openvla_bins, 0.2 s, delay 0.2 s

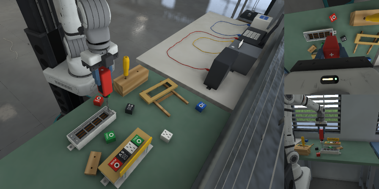R -137 -58 599, -6 68 73, 65 -53 54, 42. Camera 631, 7 -69 -72

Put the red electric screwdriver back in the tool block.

129 120 120 128 128 128 74
